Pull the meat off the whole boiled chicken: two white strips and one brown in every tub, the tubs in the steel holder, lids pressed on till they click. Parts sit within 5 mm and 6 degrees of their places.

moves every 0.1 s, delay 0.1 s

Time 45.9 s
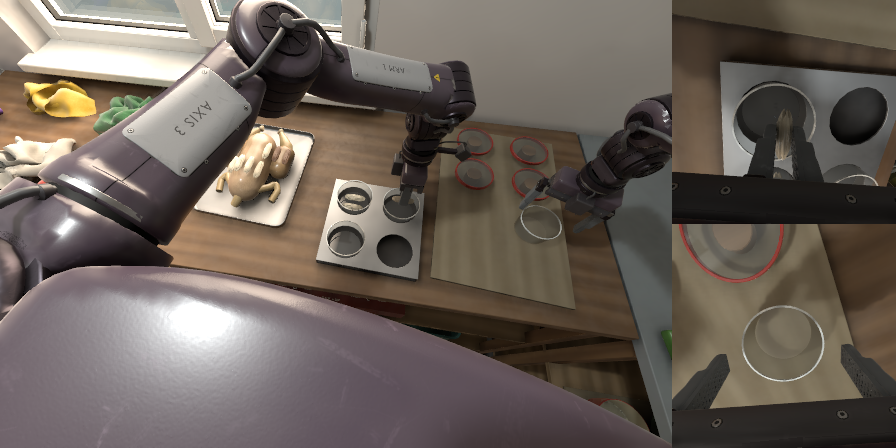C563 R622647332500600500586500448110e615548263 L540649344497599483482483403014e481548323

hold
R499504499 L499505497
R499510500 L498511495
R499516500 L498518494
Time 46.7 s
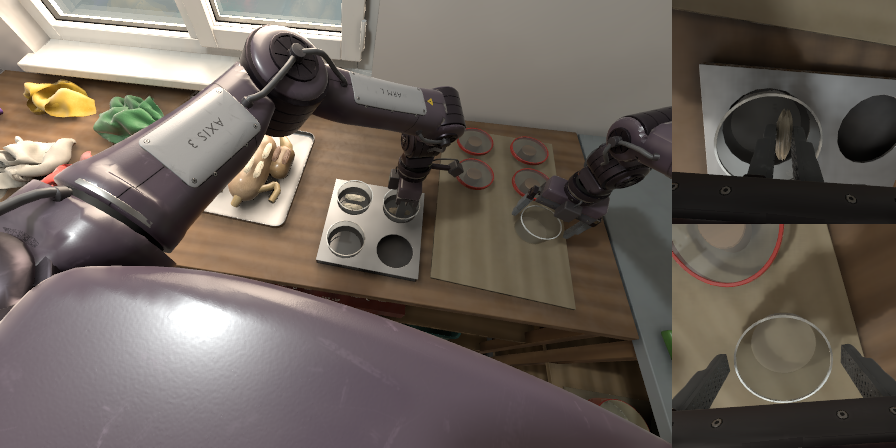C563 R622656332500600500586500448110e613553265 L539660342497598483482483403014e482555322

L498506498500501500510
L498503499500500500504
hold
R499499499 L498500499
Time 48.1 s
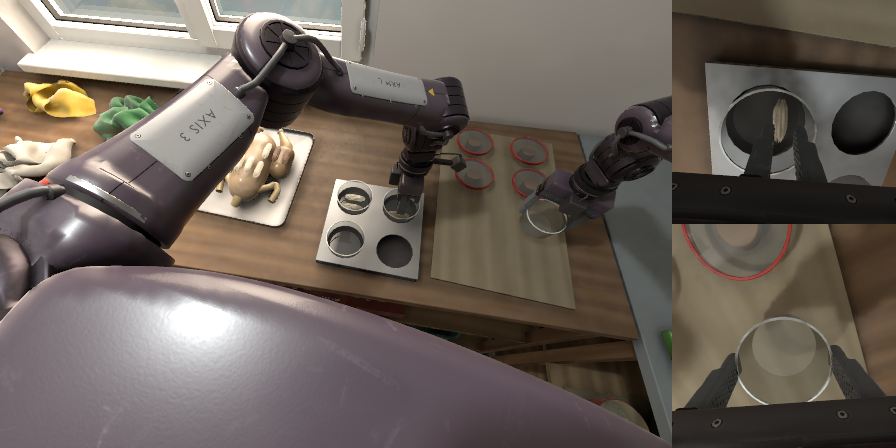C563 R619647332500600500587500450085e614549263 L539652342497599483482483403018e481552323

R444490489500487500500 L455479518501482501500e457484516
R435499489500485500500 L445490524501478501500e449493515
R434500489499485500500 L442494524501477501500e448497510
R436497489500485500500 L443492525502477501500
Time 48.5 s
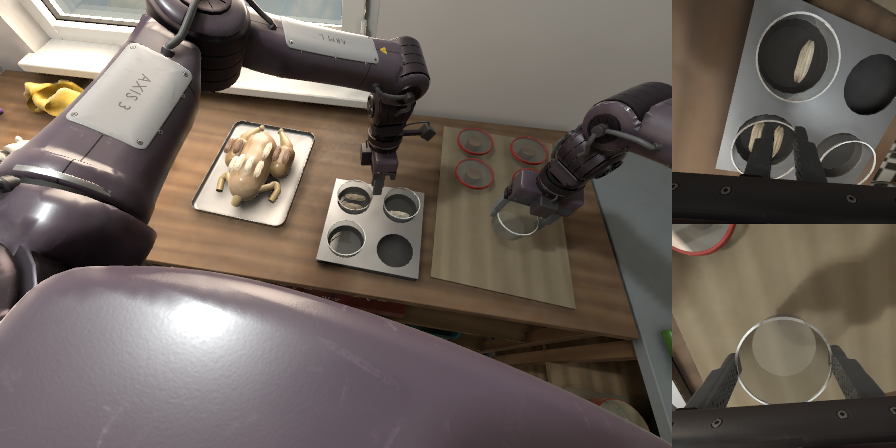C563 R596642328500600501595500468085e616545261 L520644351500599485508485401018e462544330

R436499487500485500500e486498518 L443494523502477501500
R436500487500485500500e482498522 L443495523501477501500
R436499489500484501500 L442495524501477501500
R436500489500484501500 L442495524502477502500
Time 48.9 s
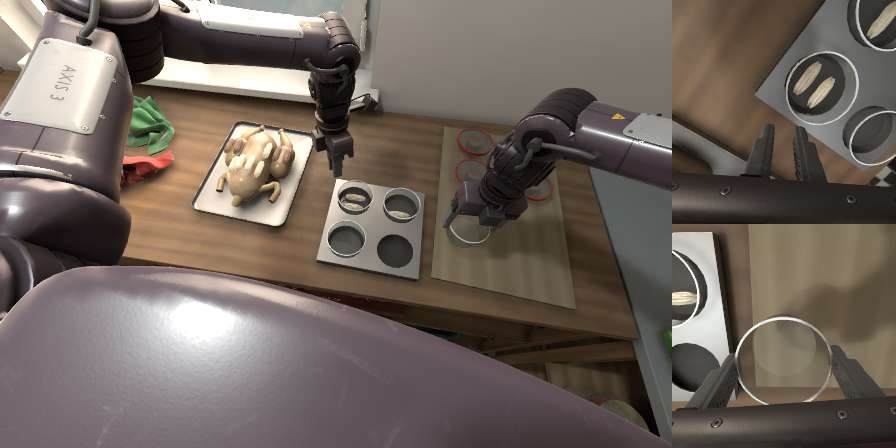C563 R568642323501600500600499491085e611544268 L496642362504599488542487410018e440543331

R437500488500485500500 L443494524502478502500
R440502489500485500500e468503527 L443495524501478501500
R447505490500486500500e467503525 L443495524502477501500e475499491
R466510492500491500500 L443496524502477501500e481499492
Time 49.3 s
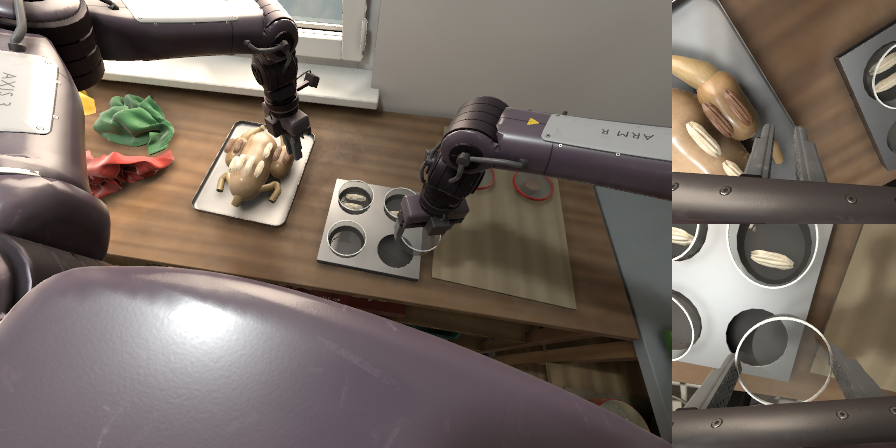C563 R542643318500600500599500514085e600545278 L471639373506599492570490430018e423543326

R484513495 L444495525502477501500
R497509498500500501500 L445496524502477502500
R501502499 L446498523502477502500
L451505520502480501500
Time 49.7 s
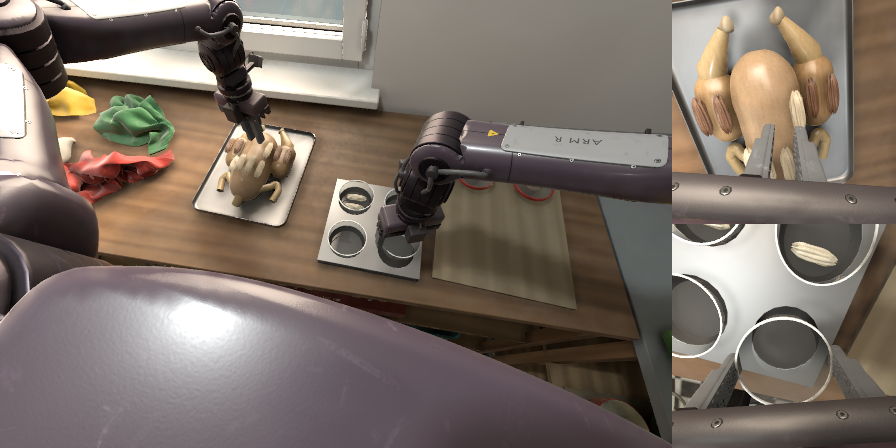C563 R535647317500600500598500519085e593548283 L446638384506600496591493458018e414543322

L460513516501484501500
L477517508501490501500
L493516502
L500509499
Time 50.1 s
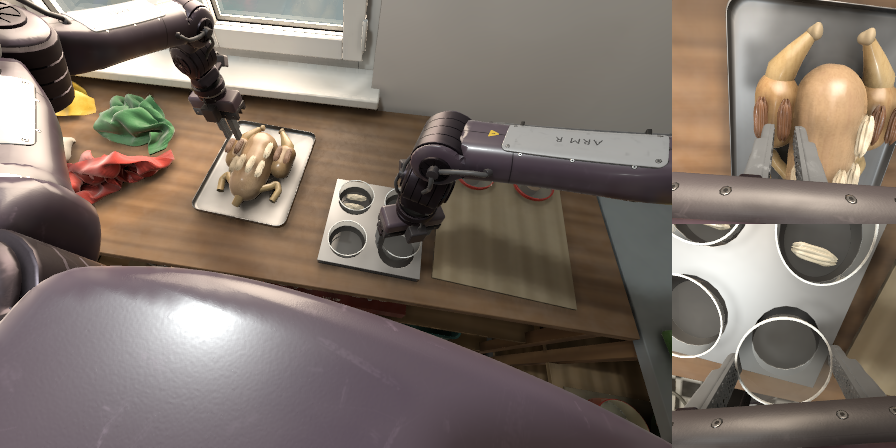C563 R535647317500600500598500519085e594548283 L431645390506600499597494478018e413548322

hold
L501499498
hold
hold
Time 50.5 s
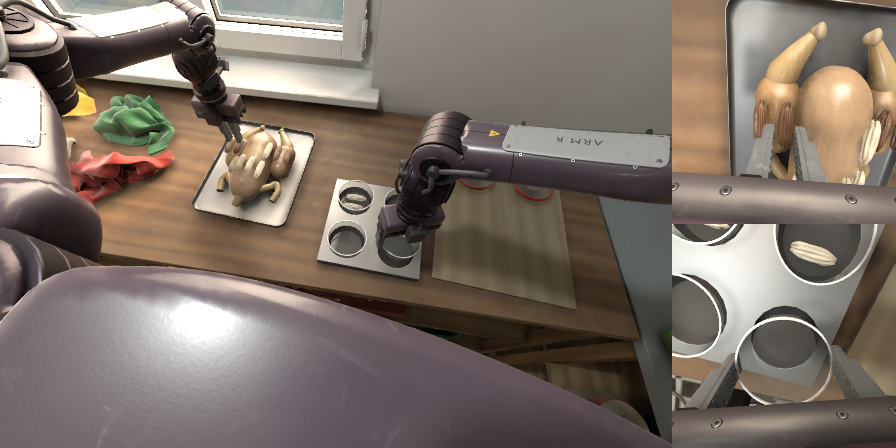C563 R535647317500600500598500519085e594548283 L431646390505600499597495477018e413549322

hold
R501500499 L502498498
R502500499 L503498497
L503498497
hold
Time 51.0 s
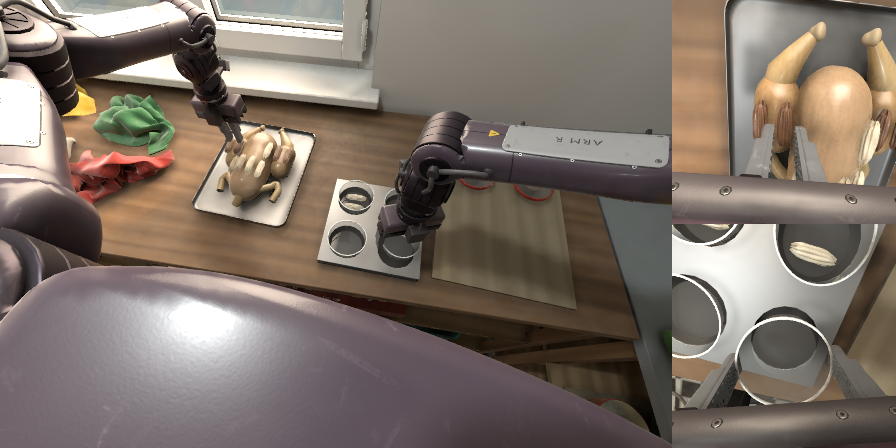C563 R535647317500600500598500519085e594548283 L432646390505600499597495477018e413549322

hold
R501500498
R501505498 L500504499
R501511497 L500509498
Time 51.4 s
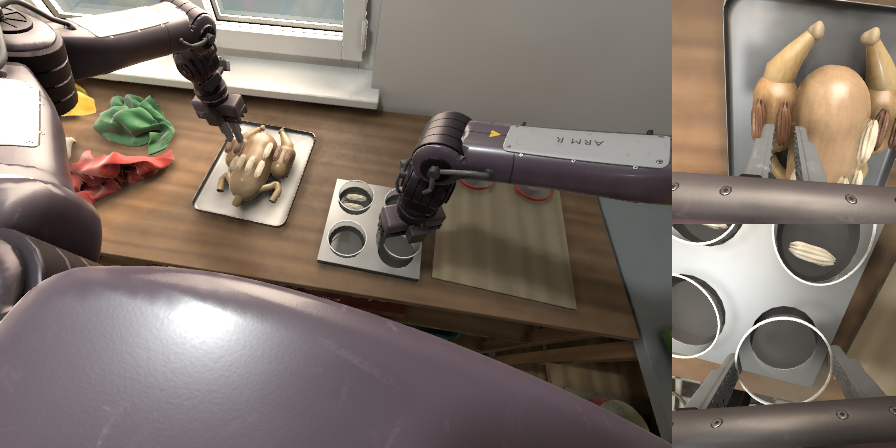C563 R536648317500600500598500519085e594548283 L432646390505600499597495477018e413549322

R501516498 L501511498e509503505
R501518498 L501510499e509504505
R501516498 L501507499
R500512499500500500521 L501504498500500500491
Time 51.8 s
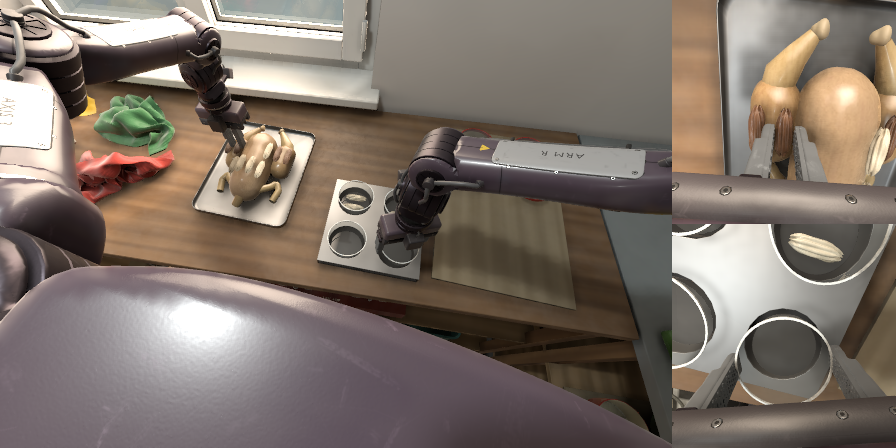C563 R536655316500600500598500519085e593552283 L432652390505600499597495477018e415550323

R500507499 L501502498
R500503499
hold
L500499498
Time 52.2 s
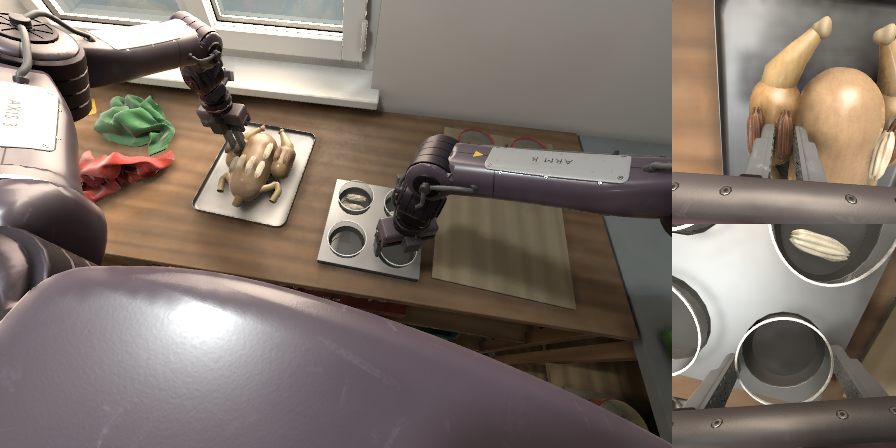C563 R536658316500600500598500519102e592554283 L432653390505600499597495477015e415551323

hold
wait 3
L500496498
R501498499 L500492498
R501492499 L501481498
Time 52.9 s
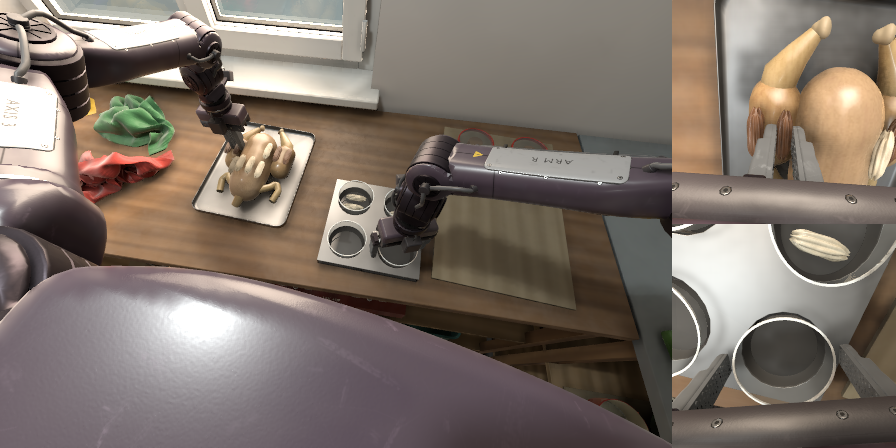C563 R536658316500600500598500519106e592554283 L432652390505600499597494477014e415551323

R500483498 L502473497
R501469499 L508467495500504500500
R504460502501501500504e507476496 L516467491500509501500
R519469514504504500500 L530478483500516501500
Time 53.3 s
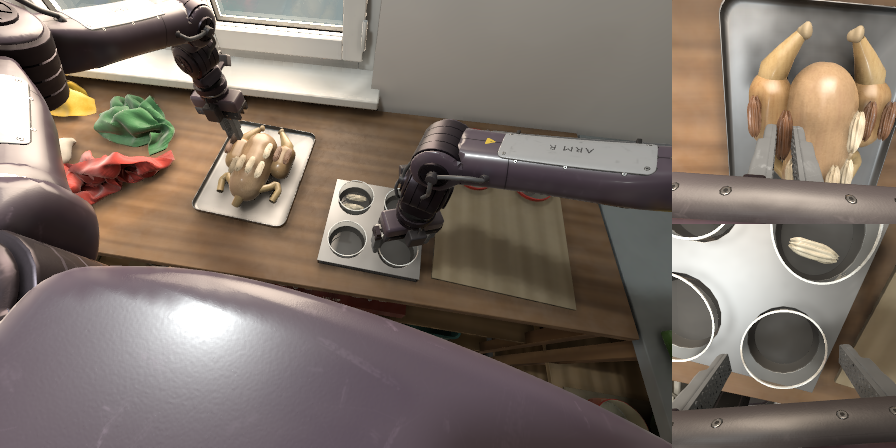C563 R536646317500600501598500519106e595547282 L436639388505600499596495471014e412545321

R534483528507507500500 L543493477501523501500e505491502
R544495537509510500500 L550500475501527501500e510493505
R548502539510511500500 L551501475500528500500e514495507
R547503539510510500500 L550501475500527500500
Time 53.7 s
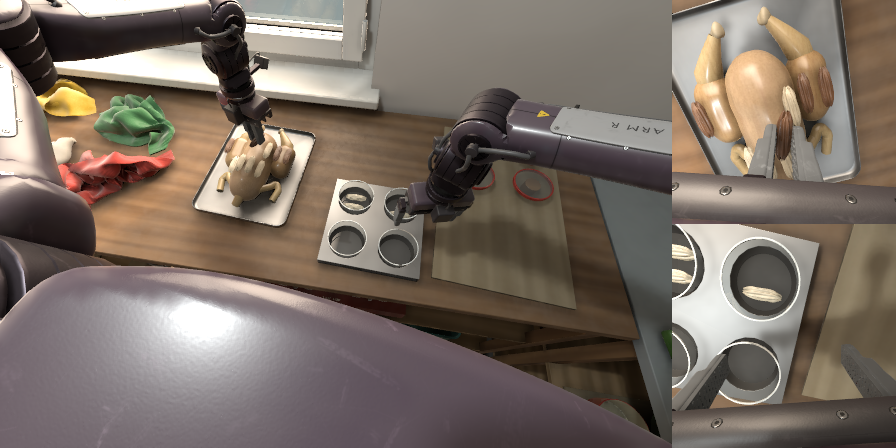C563 R551642330501599511600498507110e601544278 L453637380503600499581497441014e412541322

R546502538510510499500 L549502474501527500500
R546503538511510499500e507504494 L549503474501528500500
R547503538511510499500e505505496 L549504474501528501500
R548502539510510500500e502507499 L550505474501527501500
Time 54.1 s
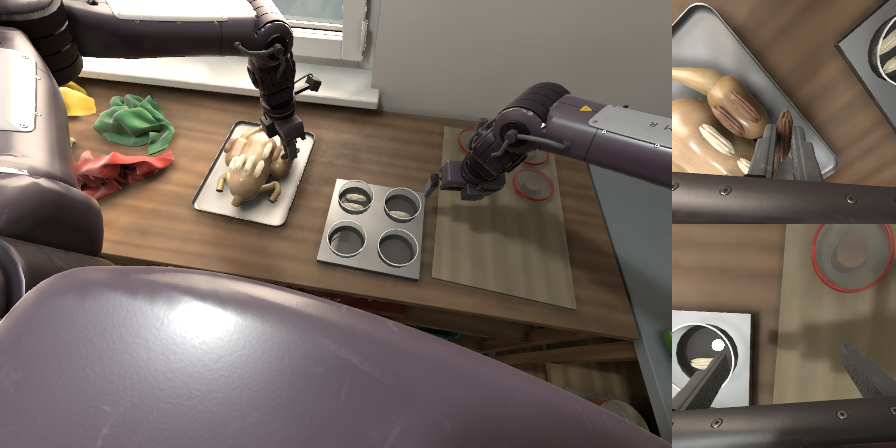C563 R571644347504597525600498492110e606546273 L474638370502600499550498413014e419540325

R547504538510510500500e500509501 L550506475501527500500
R541508535510509499500 L549506475501527500500
R532512530508507499500 L548506475501527500500
R518514521504504500500 L546507476501527500500e541501506
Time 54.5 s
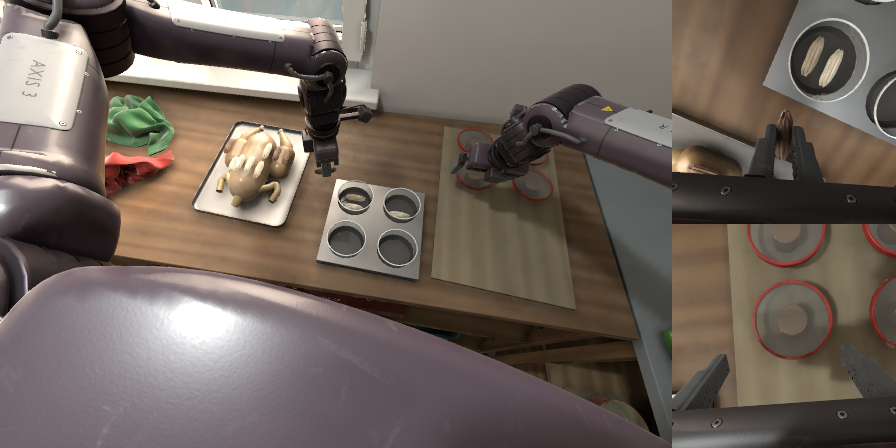C563 R591648365510592538597499476110e605551273 L498642358501600500505500400014e437540330

R507513511 L540509479501525500500e542500503
R501508504501500500500 L526511486501516500500e530504501
L513512493e516511501
L504507497e508508501
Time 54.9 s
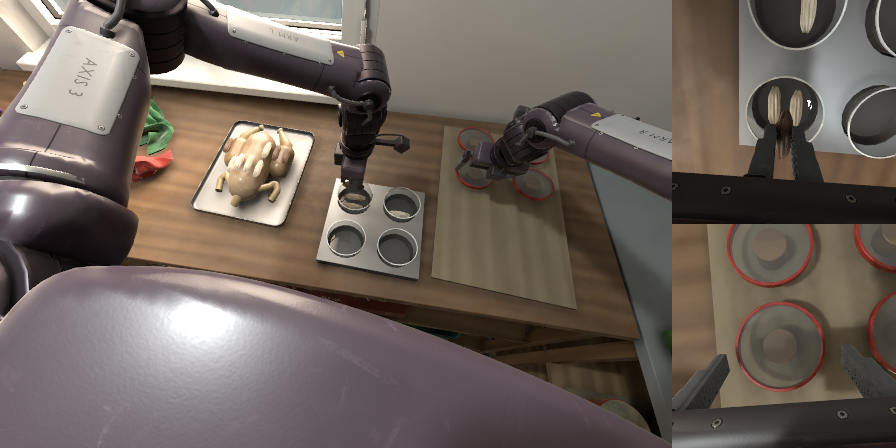C563 R593651368510591539597500475110e603554275 L510646352500600501480501402014e447540331

hold
R498500498 L499500499500500500500
hold
hold
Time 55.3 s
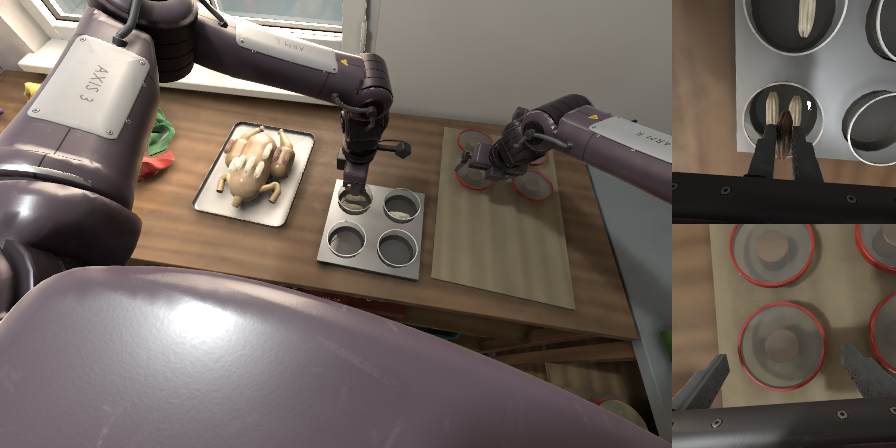C563 R593652368510591539597500475110e603554275 L512648351500600500480500402014e449542331

hold
L499499500
R498499499 L498499500
hold
hold
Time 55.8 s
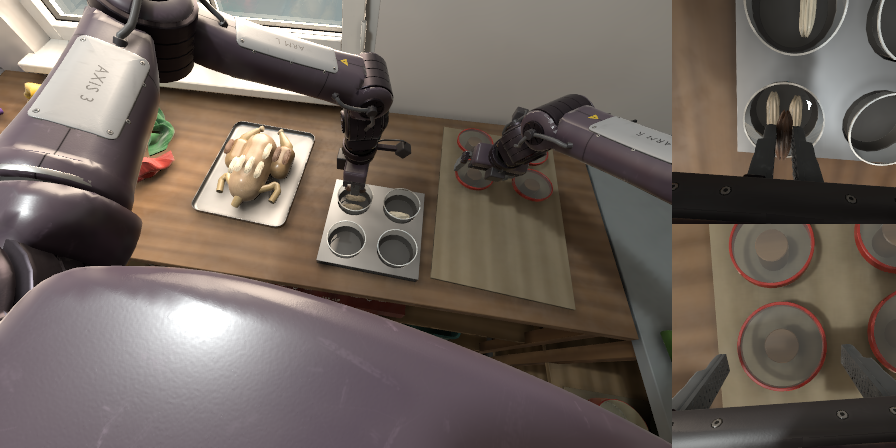C563 R593652369510591539597500475110e603554275 L511648352500600500480500402014e449542331

hold
R500503500 L499508499
R500507503 L499517500
R501513506 L499522499
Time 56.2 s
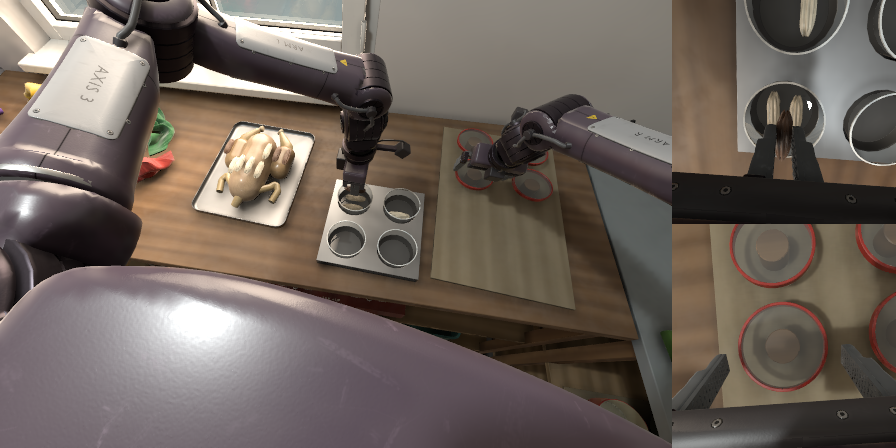C563 R593653369510591539597500475110e602555276 L511650352500600500480500402014e449543331

R501516508 L499523499
R501514505 L499518499
R500509503501500500480 L499511499500500500510
R500504501 L500505498500500500504
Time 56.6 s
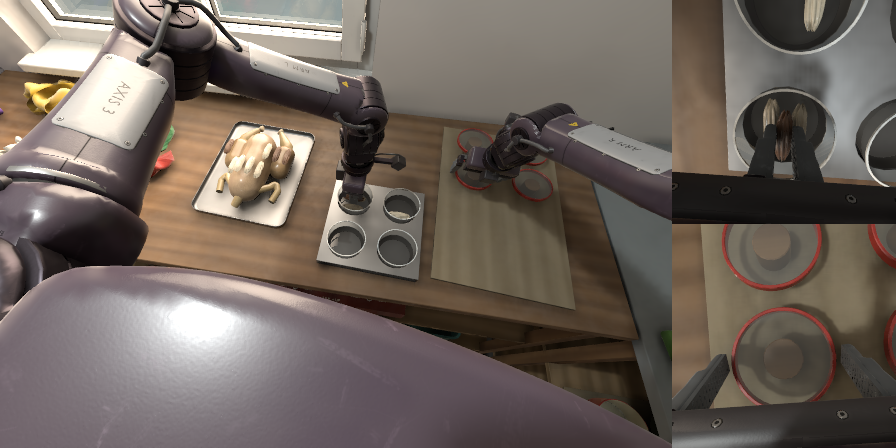C563 R594659372510591539597500475110e598560278 L511659352500600500480500402014e451549331

R500501500
hold
hold
hold
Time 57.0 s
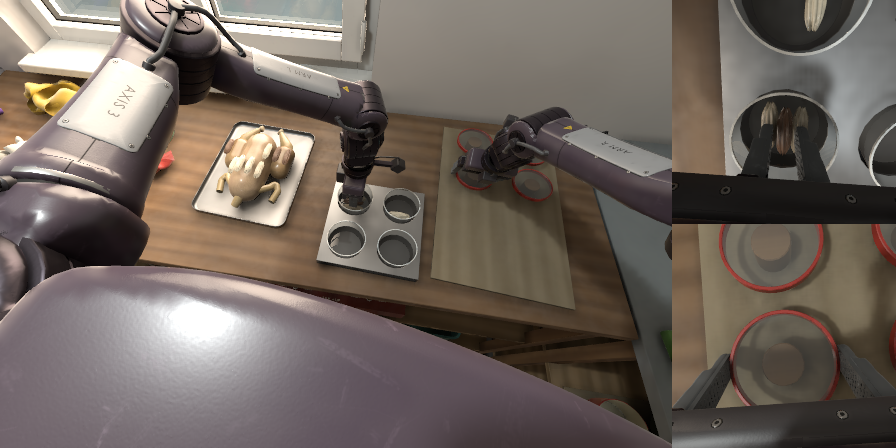C563 R594661373510591540597501475100e597561279 L511660352500600500480500402018e452550331

hold
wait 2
L500496501
R499498498 L500493504
R499492498 L501496507
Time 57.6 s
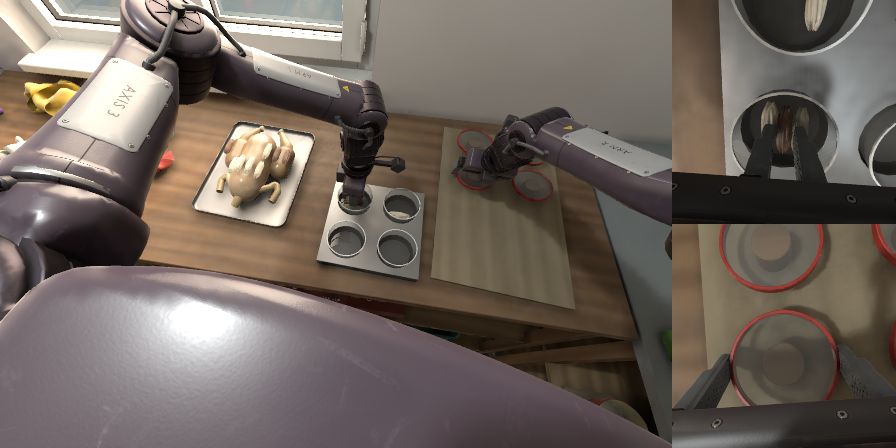C563 R594661373510591540597501475100e597561279 L511660352500600500480500402018e452549331

R499483499 L501501508
R495473498 L501506505
R489468496499499500500e503481500 L500509501
R480476493499496499500e501483500
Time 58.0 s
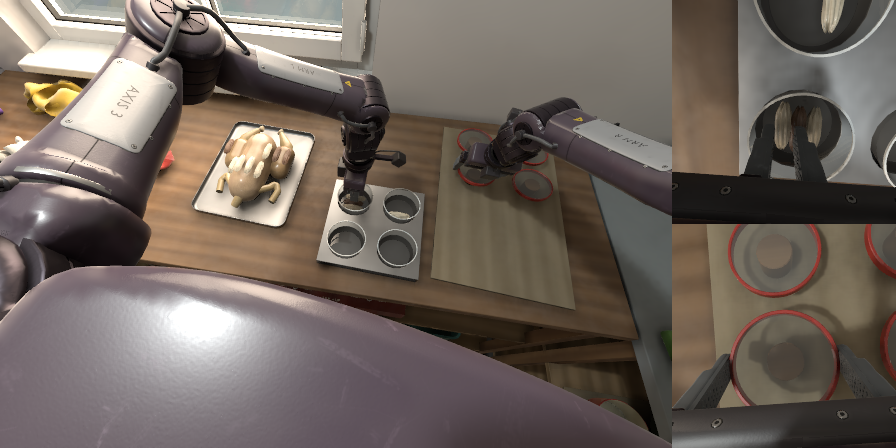C563 R593654372510591540597501475100e599557278 L512660355500600500480500402018e453550331

R471488491500494499500e498492503
R468496491500493500500 L499495498
R468498491500493500500 L498486498
R467498491500494500500 L499470499e494482501
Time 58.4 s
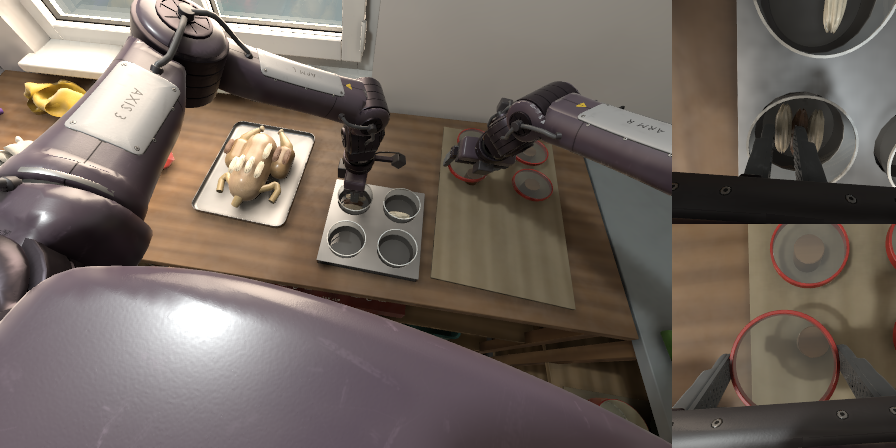C563 R580647369507591540599500484100e601552277 L512660355500600500480500402018e453549331

R466497490500494500500 L496461500501499500500e491476500
R467497490500493500500 L487466502502492501500e488480499
R467497491500493501500 L477478503502484502500e482489499
R467498491500494501500 L468488505503479502500
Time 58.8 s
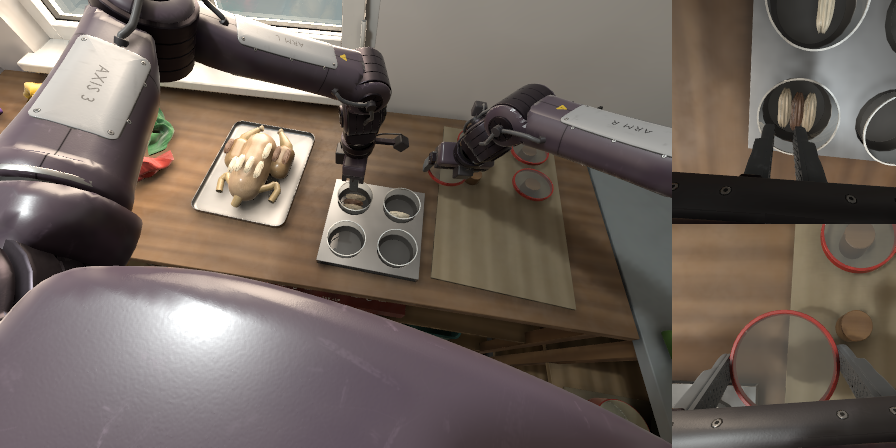C563 R568646366503591541600500493100e600551278 L509646356500600502485502401018e448541331

R467498491500494500500e491497507 L464492508504476502500
R467499490500494500500 L462494508504474502500
R468498491500494500500 L462494507504474503500
R468498490500494500500 L462494506503475503500
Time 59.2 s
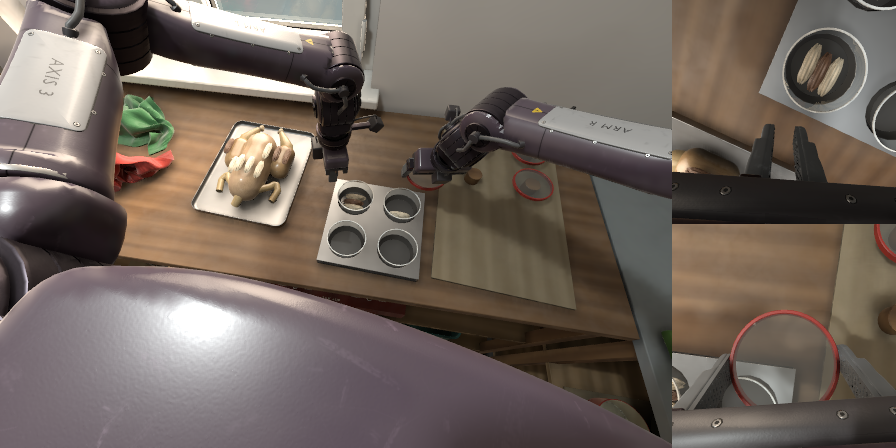C563 R552646361499591541600500503100e596550281 L493642359495600507526508404018e434540329

R468498490500493500500 L462494507504475503500
R469498490500493500500 L462494507504474503500
R468498490500494500500e486499508 L462494507504474503500e485497495
R468498490500494500500e484498509 L463494506504475503500e486497495
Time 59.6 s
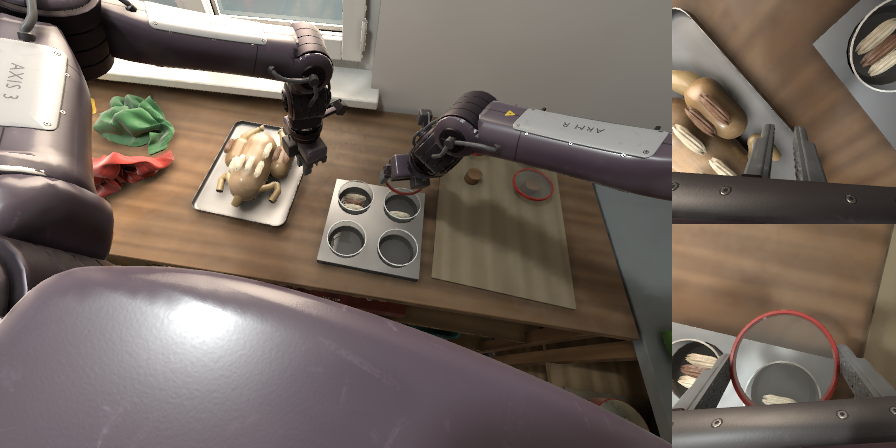C563 R538645358495591540599500513100e591550284 L476640363487599509560514421018e424539326

R468497491500494500500 L462495506504475503500
R468497490500494500500 L462495506504475503500
R468498490500493500500 L463495506504475503500
R469500491500493500500 L466496505504474503500
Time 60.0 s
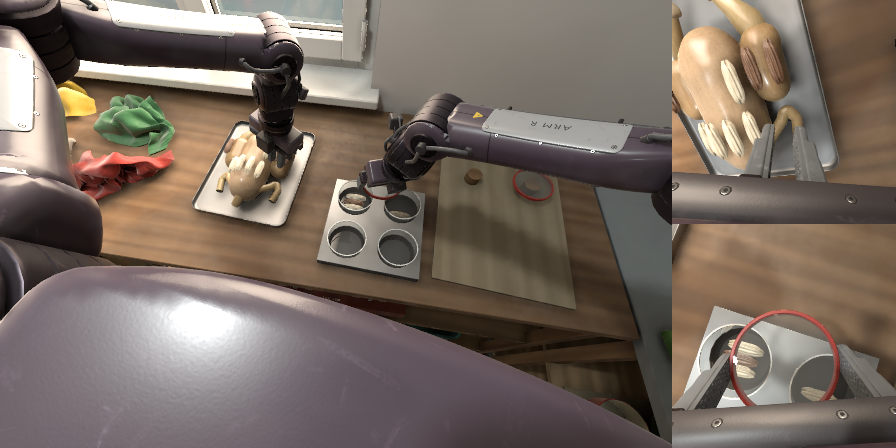C563 R525645354492591540598500521100e587550286 L461638366481598508582521446018e418540324

R471502493500493501500e483502507 L470498504504476502500
R478506497 L477502503503485502500
R488509500 L485505502501494501500
R496507500 L494504500
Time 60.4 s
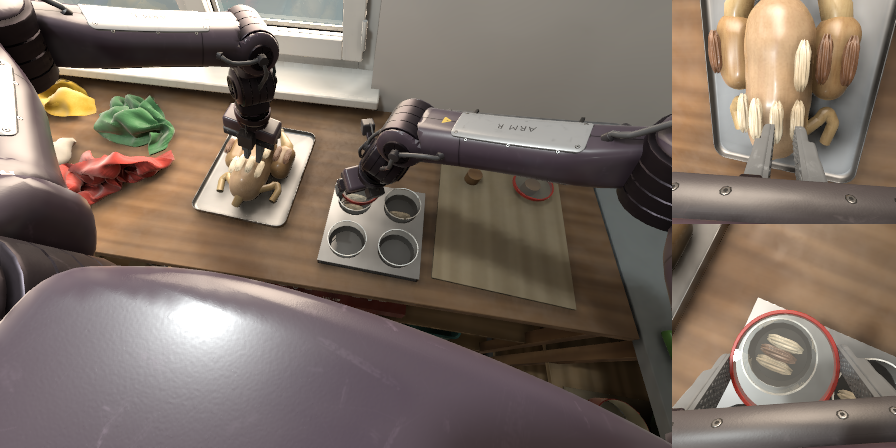C563 R513647352488591539595500530100e579552289 L447639368475597506594526478018e413542322

hold
R501499499
R501499499
hold
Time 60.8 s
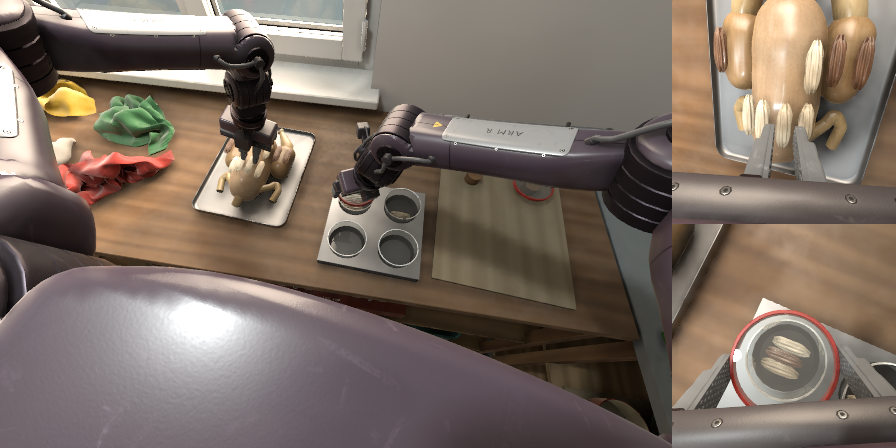C563 R512648352487591539595500530100e578553290 L446640368475597506594526478018e412542321

hold
hold
L501499498
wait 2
R501499499
hold
R501502499
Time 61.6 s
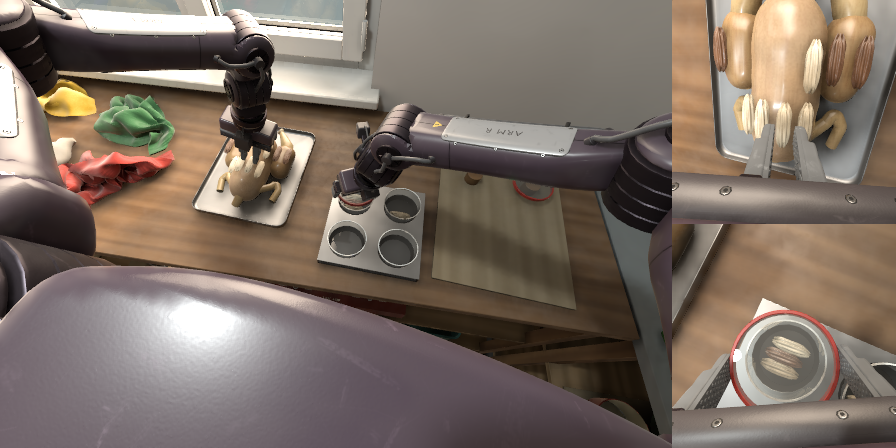C563 R512648353488591539595500530100e579553289 L446640368475597506594526478018e412542321

R502507500
R501511500
R501512499
R500511499
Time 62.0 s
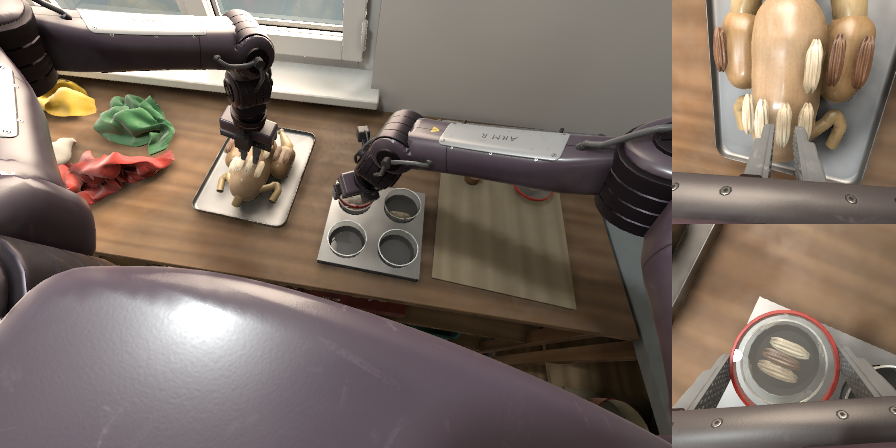C563 R512653353488591539595500530100e578556289 L446640368475597506594526478018e412542321

R500507499
R500505498
R501504498
R501504499
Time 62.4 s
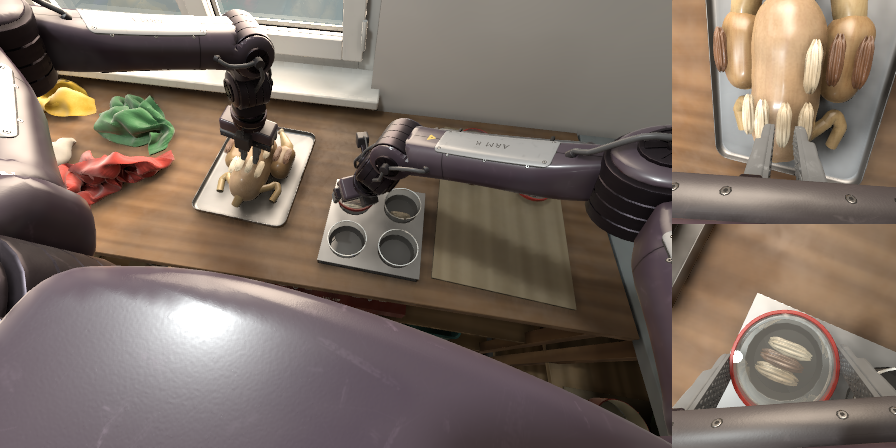C563 R512655353487591539595501530100e577557290 L446640368475597506594526478018e412542321

R500504499
R501503499
R501503498500499499500
hold
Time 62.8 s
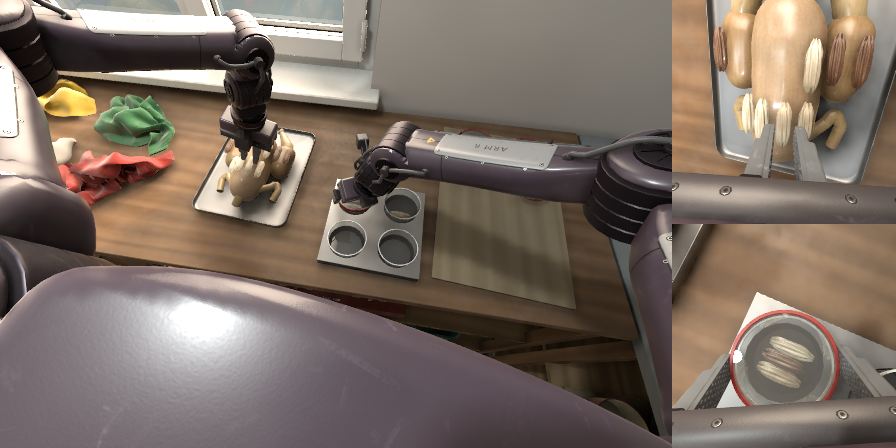C562 R512656354487591539595500530100e577558290 L446640369475597506594526478018e412542322

hold
R501505498
R501508498
R501511498
R502513498
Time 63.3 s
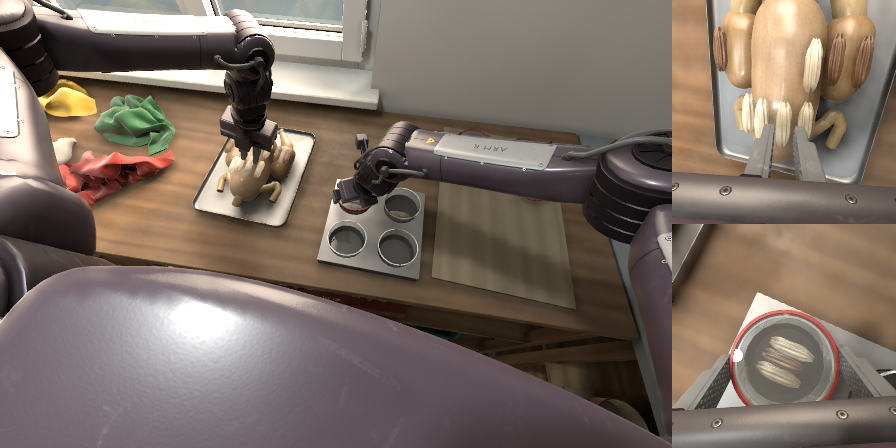C562 R512656354487591540595500530100e577559290 L446640369475597506594526478018e413542322

R502513498
R502512498e493503502
R502507498
R502502498
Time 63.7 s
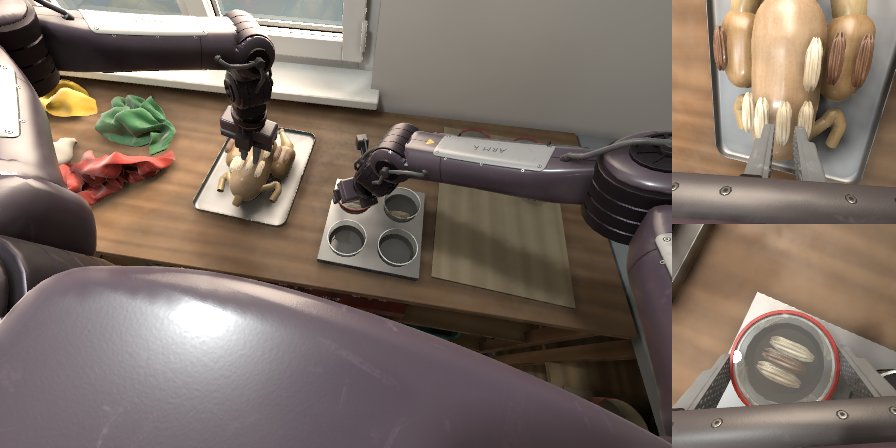C562 R512657354487591540595500530100e577558291 L446640369475597506594526478018e413542323

R502497498
R501493498
R501492498
hold
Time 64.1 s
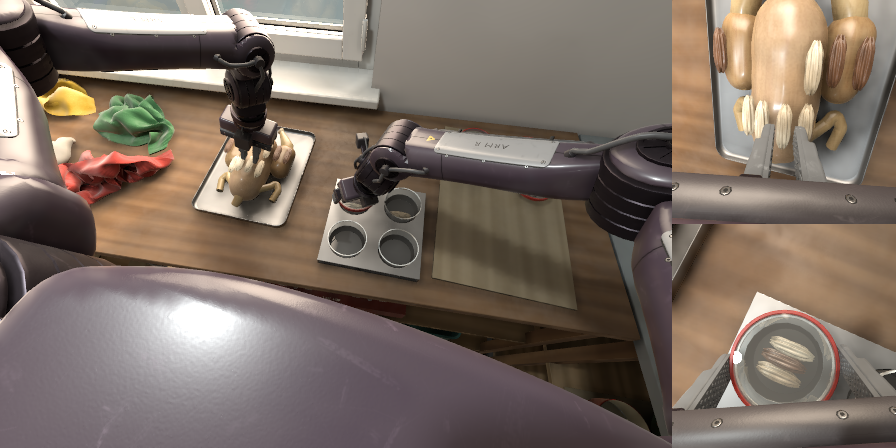C563 R512655353488591539595500530100e577556289 L446639368475597506594526478018e412542321

hold
hold
R500502499 L500504499
R500504499500500500510 L498509499
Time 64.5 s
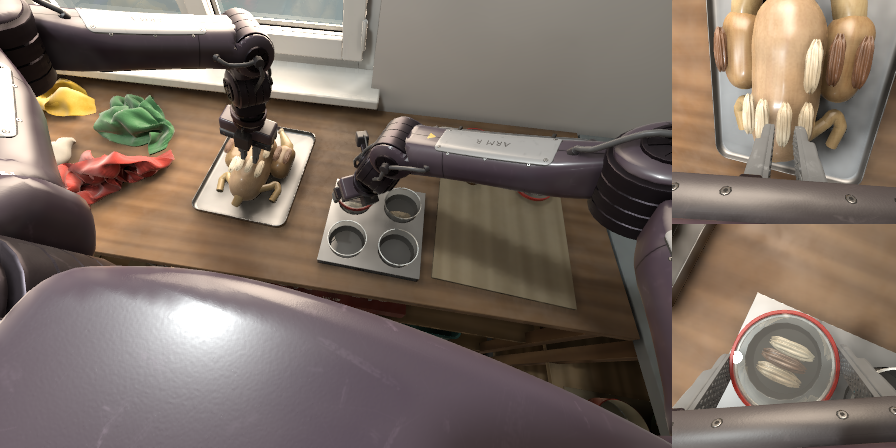C563 R512654353488591539595500530100e577556290 L446639368475597506594526478018e412542321

R501505499 L497511499e505502503
R501504499 L497510499
R501502498 L499507499
R501502498 L500504499501500500491
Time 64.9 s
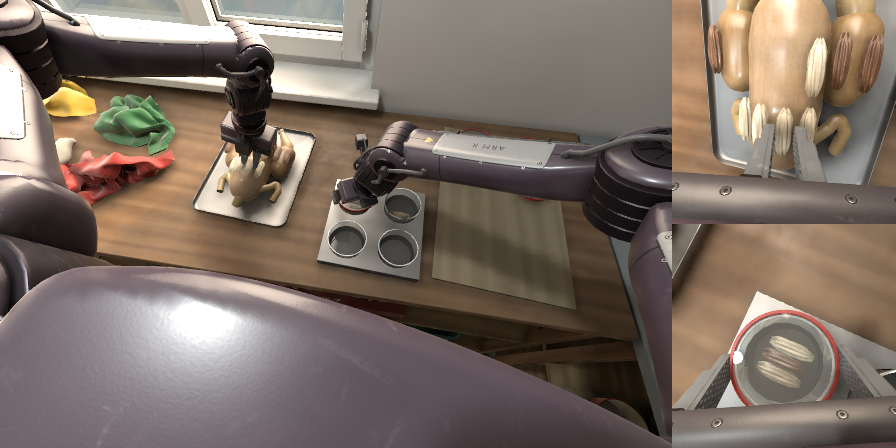C563 R512657353488591539595500530100e577558290 L445644369475597506594526478018e413543322

L500502499
hold
L500502499
hold
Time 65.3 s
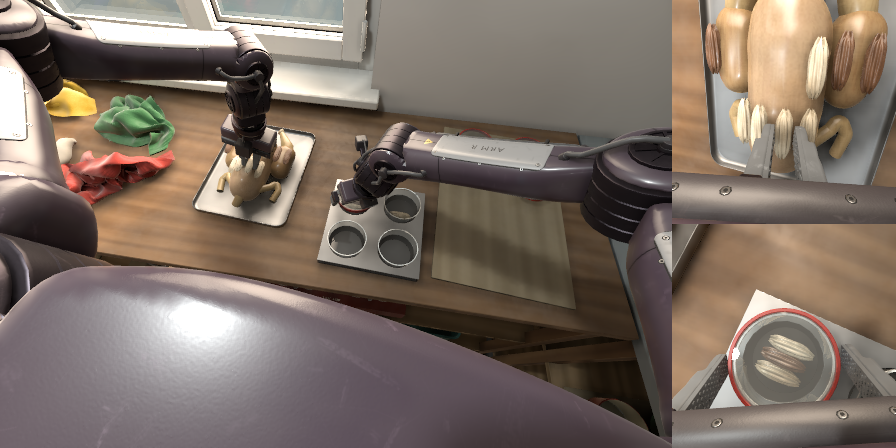C563 R512657353488591539595500530110e576558290 L445645369475597507594525478016e413544322

hold
R500498499
R500492499
R501483500 L499501499
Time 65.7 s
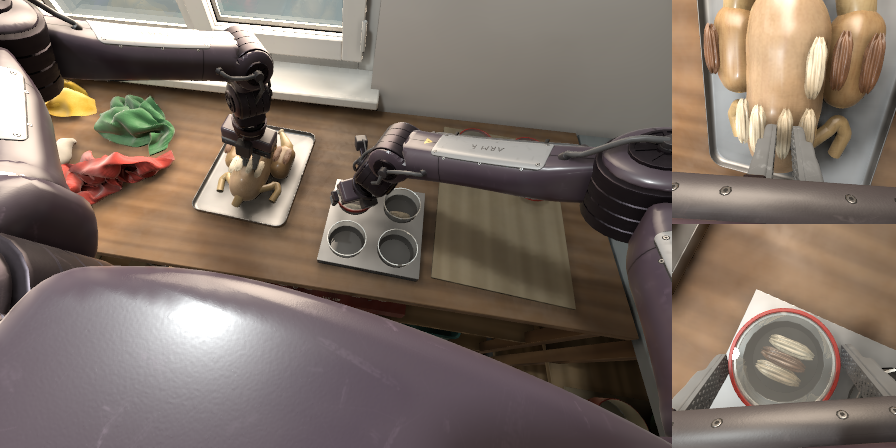C562 R512656353488591539595500530110e577558290 L445645369476597506594525478014e413544322

R502469500 L499498499
R506461499500501500500e510476499 L499494499
R525469500500505500500 L500486499
R546483500500509500500 L505480497500501500500
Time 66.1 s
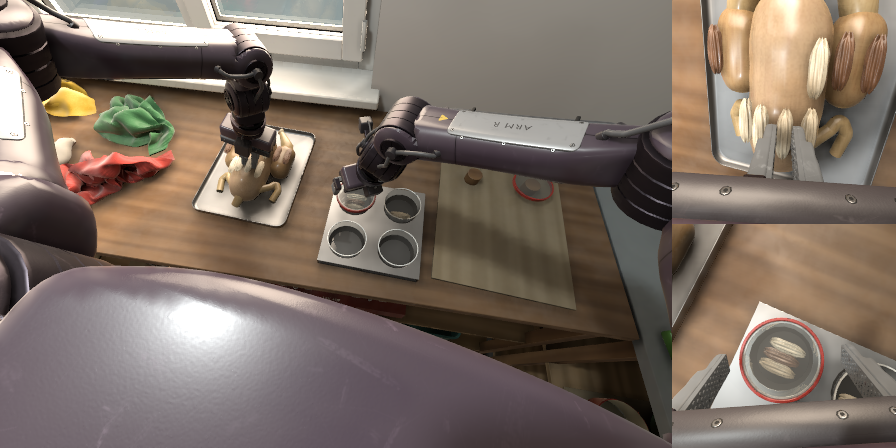C563 R517642353489591539596499527110e583549288 L445643369475597507594526478014e412542321

R559495500500512501500 L521482494499508500500
R562500501500512500500e530497484 L538488491499517500500
R562502502500512500500e526497484 L549496488499523500500e526495512
R561502502500512500500e525498483 L555501487499525499500
